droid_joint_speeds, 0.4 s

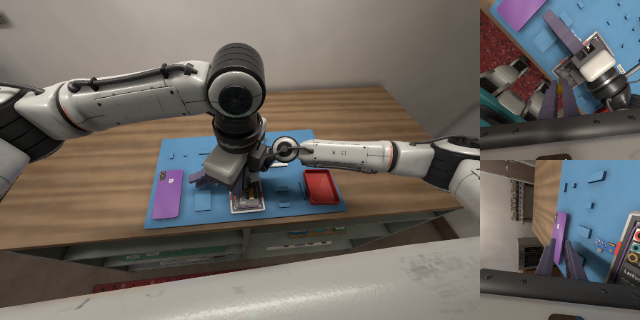R joints 59 38 -89 102 -67 24 -148, 408 78 55, 4 90 -43, -2 -43 -90, 20. L joints 83 8 -80 108 86 -101 154, 330 -31 134, 0 0 -100, 82 -57 0, 10. Torso joints 409. Base. Head -8 54. Camera 142 -10 507, 58 -8 -81, -13 -99 0

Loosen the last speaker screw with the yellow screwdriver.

[0.01, 0.00, 0.00, 0.01, 0.00, 0.00, 0.01, 0.85, 0.10, 0.01, -0.05, 0.00, 0.09, 0.07, 0.01, 1.00, -0.002, 0.000, 0.000, 0.000, 0.00, 0.00]
